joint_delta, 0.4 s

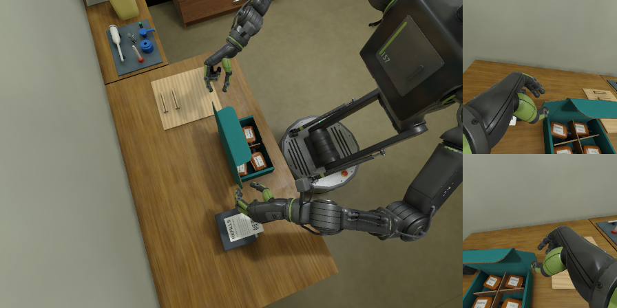R joints 94 54 -105 100 51 -23 102, 605 -154 991, 23 70 -68, 97 -23 9, 17, tips 15 24 125, 15 69 125, 6 44 74, -10 40 66, -22 39 60. L joints 41 38 -23 93 58 -58 55, 618 195 976, 20 -73 -65, -96 -27 1, 30, tips 15 -24 124, 24 -70 126, 6 -69 125, -10 -40 66, -22 -39 59. Torso joints 398. Base. Camera 685 279 1631, -8 -30 -95, -96 30 -1

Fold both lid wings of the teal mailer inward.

R536446426416678566410499t500500500i500500500m500499500r500500500l501500500 L500495496498494503503501t500500500m500500500r500500500l500500499 B500500500
